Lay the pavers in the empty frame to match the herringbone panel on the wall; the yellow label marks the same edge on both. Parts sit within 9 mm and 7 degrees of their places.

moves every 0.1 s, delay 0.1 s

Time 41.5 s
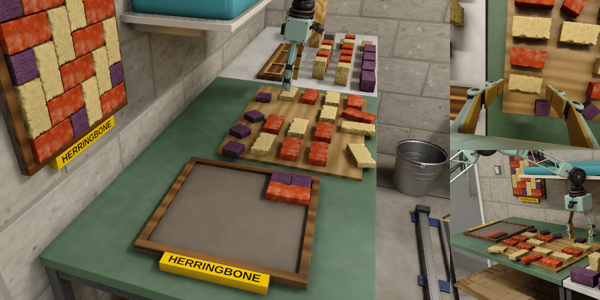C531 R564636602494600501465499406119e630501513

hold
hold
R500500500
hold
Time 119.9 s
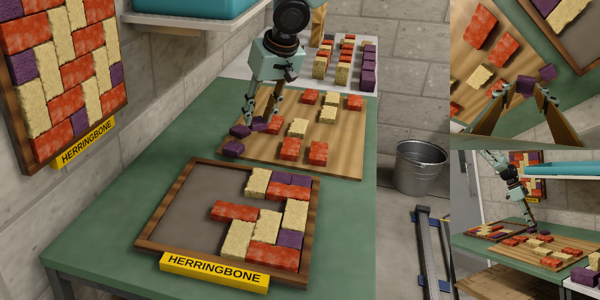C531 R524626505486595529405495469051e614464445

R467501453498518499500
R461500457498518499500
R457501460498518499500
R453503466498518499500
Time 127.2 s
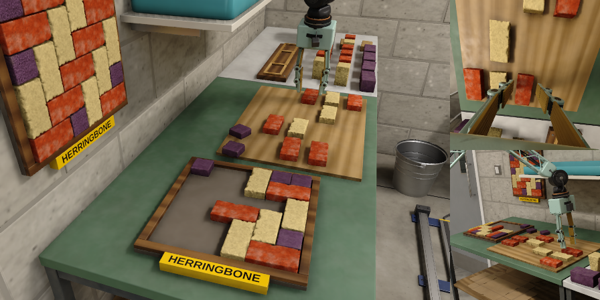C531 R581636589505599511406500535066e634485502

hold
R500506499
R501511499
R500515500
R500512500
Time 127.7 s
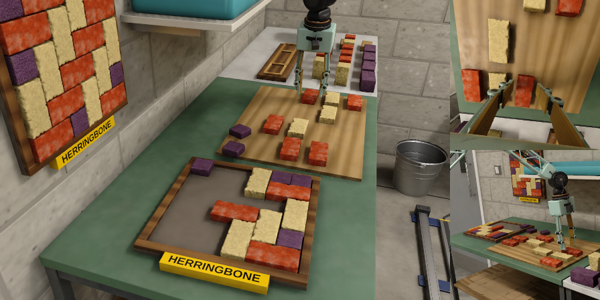C531 R581639589505599511406501535066e634485502

R500507500500500501500
hold
hold
R499500500500500500474
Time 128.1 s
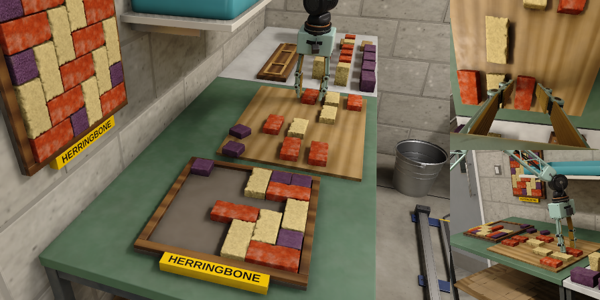C531 R581642589504599511406500535066e633487503

hold
hold
hold
hold
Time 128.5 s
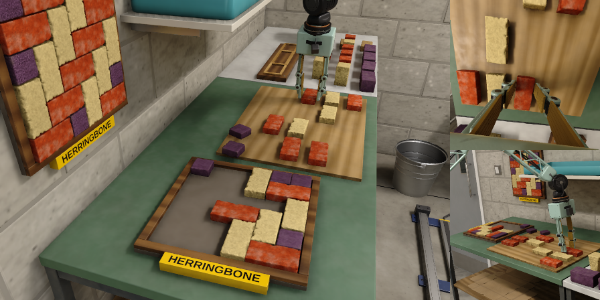C531 R581642589504599511406500535052e633487503

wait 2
R500499500
R500497500
R500489500
R500479499
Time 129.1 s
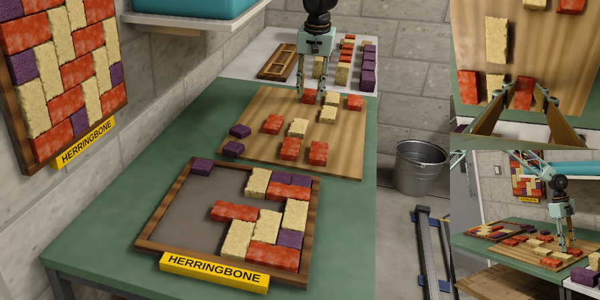C531 R581641589504599511406500535051e633487503

R496470492500497500500
R490467482500493500500
R482472468500488499500
R476481456500484499500
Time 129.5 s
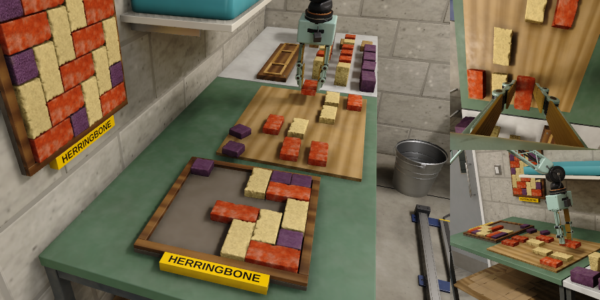C531 R578629584503599512404499528051e635481498

R473492451500482499500
R472496450499481500500
R472499450499481500500
R472500450498481500500
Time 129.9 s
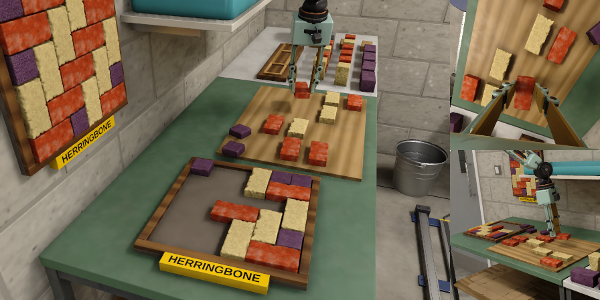C531 R567626565500599514400500503051e632472485

R472499449499481500500
R472500450498481500500
R472499450498482500500
R472499450498482500500
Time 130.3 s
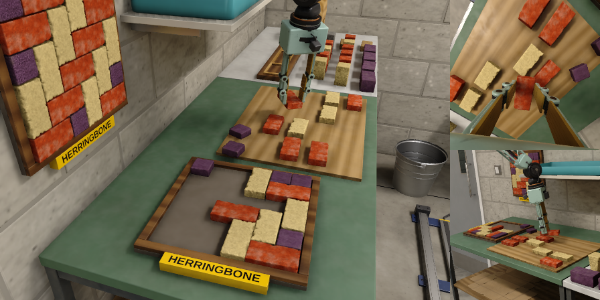C531 R556626544497599513403501476051e627468474

R473500450499481500500
R472500450499481501500
R472499450499481501500
R472499450498481501500
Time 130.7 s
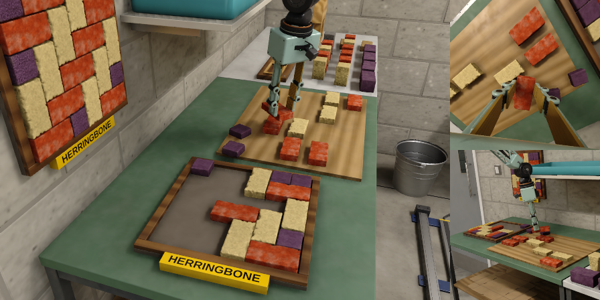C531 R544626523494599512413501451051e623466463

R472499450498481500500
R472500450499481500500
R472500450499481501500
R472499449499481501500
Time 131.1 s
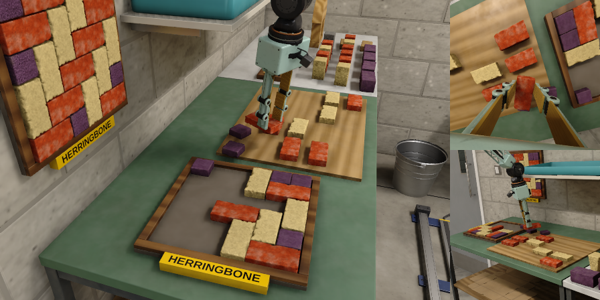C531 R533626503492599510430501429051e618464453

R472499450498481501500
R471500450498481500500
R472502451499482501500
R472505452499482501500
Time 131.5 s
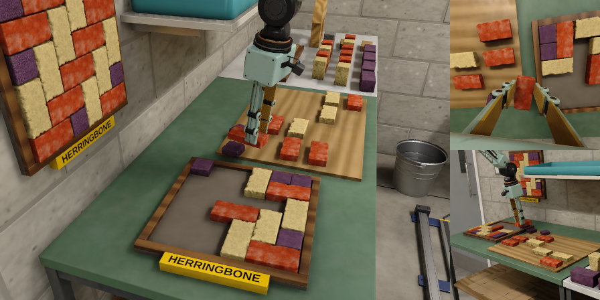C531 R521626482490599507451501413051e613464443

R476510458499484501500
R481515466498487501500
R488516479498492501500
R493513489499496501500
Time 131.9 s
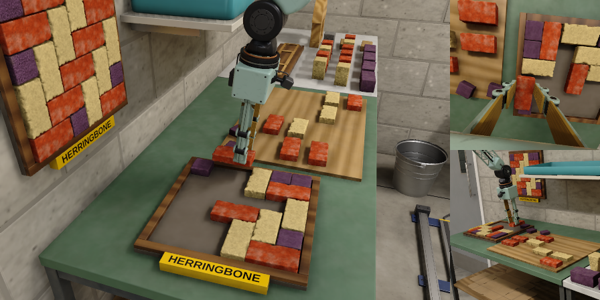C531 R513631466489599504470501404051e606467435

R497509497
R499504499
hold
R500500500500500501500
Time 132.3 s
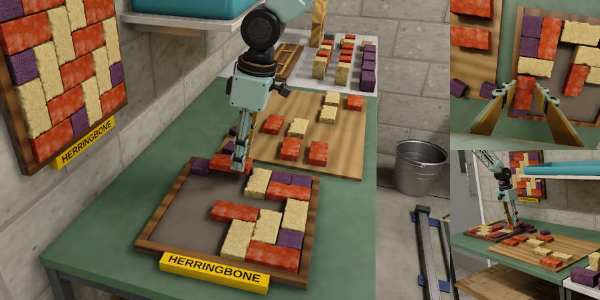C531 R512634464489599504472500404051e603470435

hold
hold
hold
R500501501
R500503501
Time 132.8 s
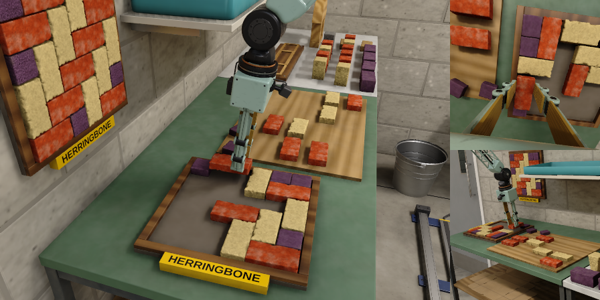C531 R511634464488599504472500404051e604469435

R500505500
R500505500
R500505500
R500505500
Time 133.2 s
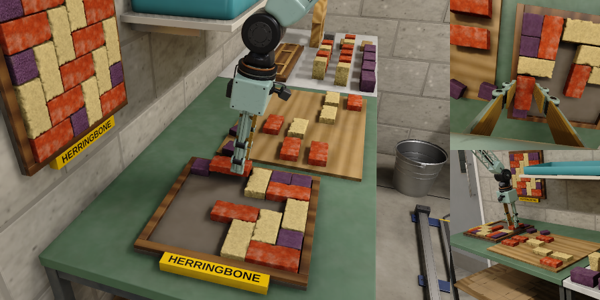C531 R511636464488599504472500404051e603470435

R500506500
R500506500
R501505500
R501504502
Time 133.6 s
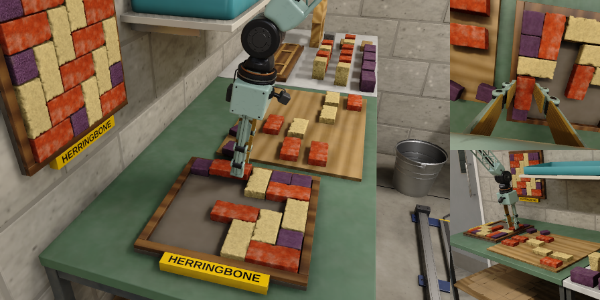C531 R511639464488599504472500404051e601472436

R501504503
R500505503
R500504501
R500503500500500500500
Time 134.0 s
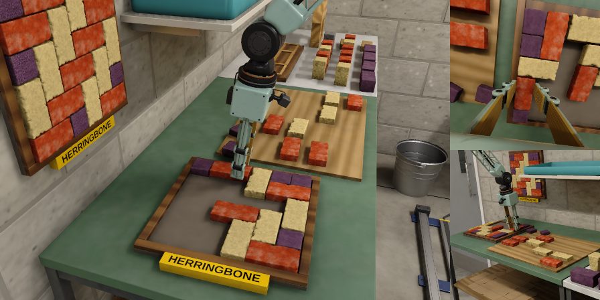C531 R512641465488599503473500404051e600473437

hold
R500499500
hold
hold
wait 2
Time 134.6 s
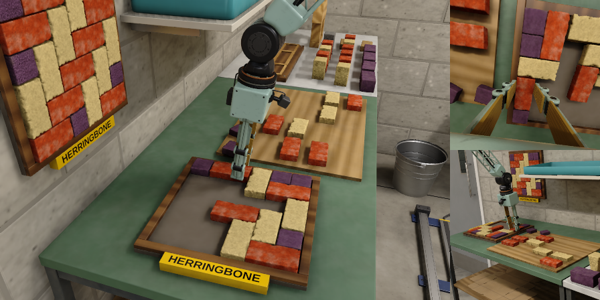C531 R512642465488599503473500404051e600473437

hold
R500500500500500500510
R500500500500500500509
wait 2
R500499500
R500491501
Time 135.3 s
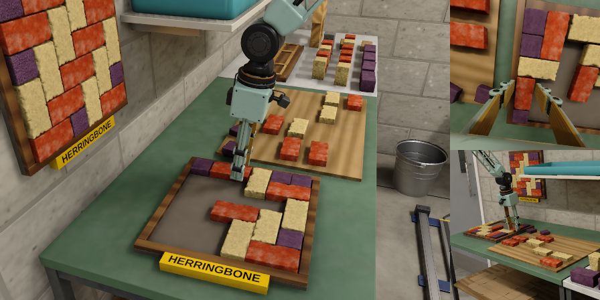C531 R512642465488599503473500404061e600473437

R501480503500500500540
R505471511500500500540
R508469521500500500540
R514474533499500499540
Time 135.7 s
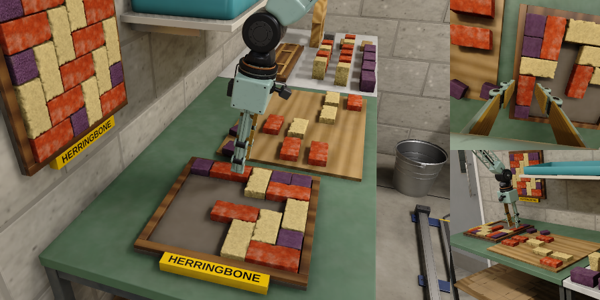C531 R512635467488599504473500404064e604470437

R517481542499501499540
R520491549500501498529
R521497551500501498500
R521500550
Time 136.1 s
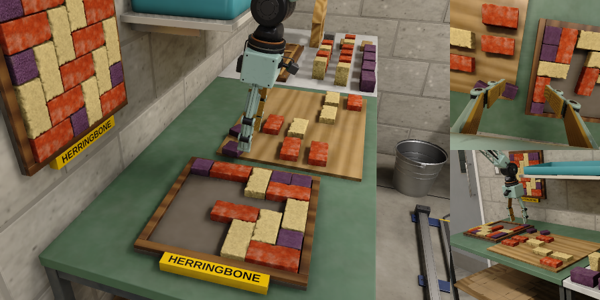C531 R519626483489599503472499404119e611466444

R521501551500501499500
R521501550501501498500
R521501551501502498500
R521501550
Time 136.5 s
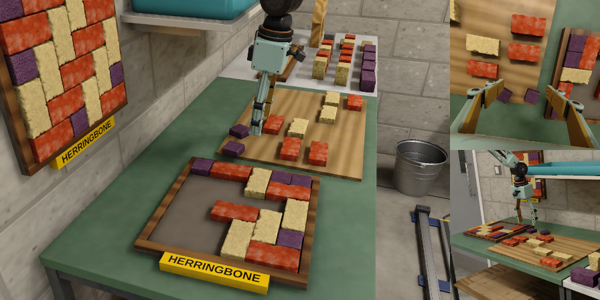C531 R528626503490600501471499404119e615468456

R521501551501501499500
R520505549501501499500
R519510547501501498500
R517518539
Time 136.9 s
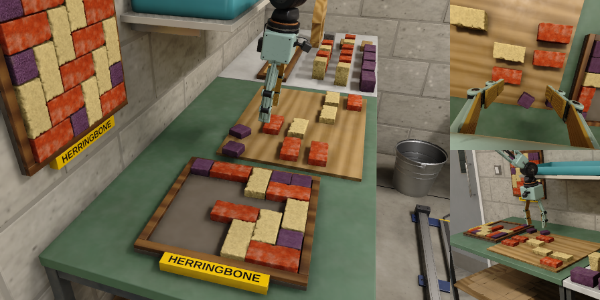C531 R536627524492600501469498405119e618471468

R512522529
R507521517502501500500
R503517508
R501510502
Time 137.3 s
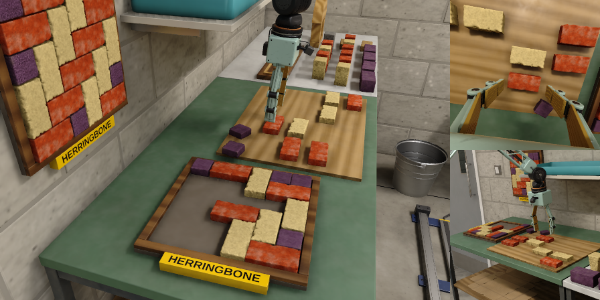C531 R541635537493600501469498405119e618477477

R500505500
hold
hold
hold
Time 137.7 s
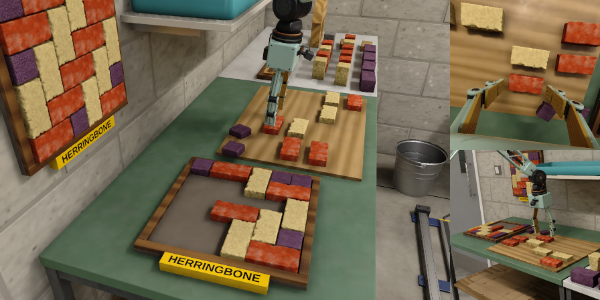C531 R542637538493600502468500405119e617478477

R500506499500500499500
R501512498
R501515498
R501511499
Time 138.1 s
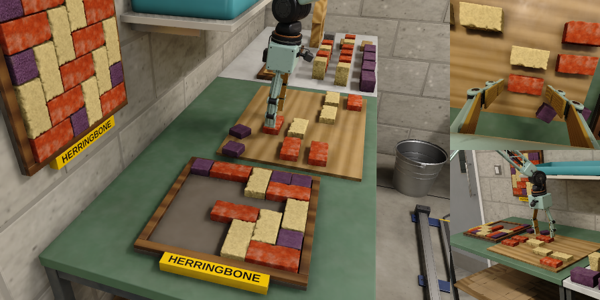C531 R542640537494600502468500405119e616479478

R500506500
hold
hold
R500500500500500500474
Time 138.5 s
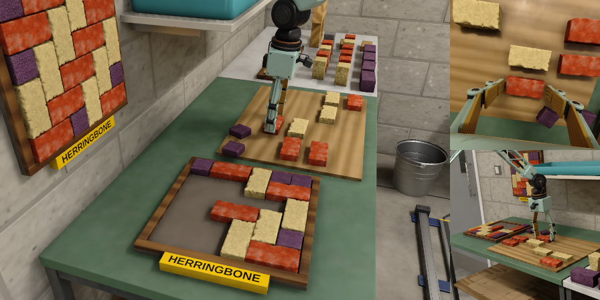C531 R542643537494600502468500405119e615480479

hold
hold
hold
hold
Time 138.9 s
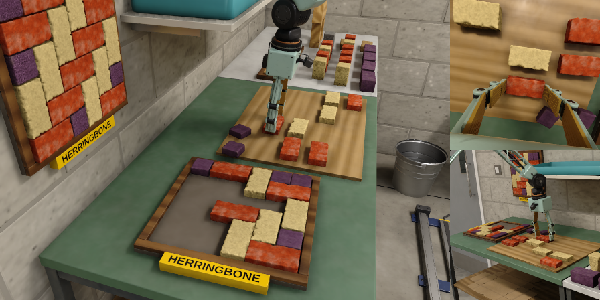C531 R542643537494600502468500405105e615480479

R500499500
R500497500
R500489500
R499480499
R496469493500503500500
R492465485500507500500
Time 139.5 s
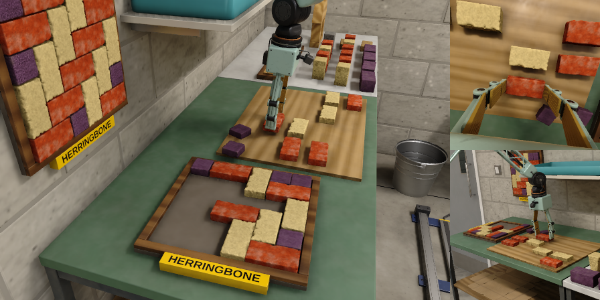C531 R542639537494600502468500405105e617478477

R487469473500513500500
R484478463500516500500
R484490456500518499500
R487495455500518499500
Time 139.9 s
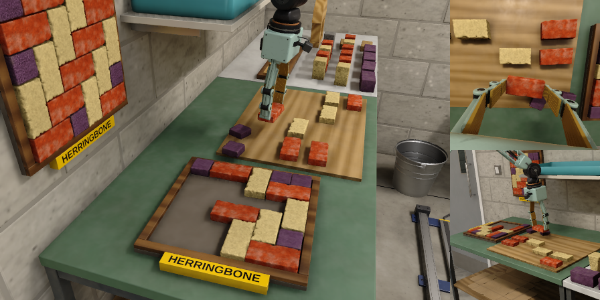C531 R537627527494600504453500412105e618471468

R489499454499519500500
R491499455499519500500
R492499455499519501500
R492500455498518500500
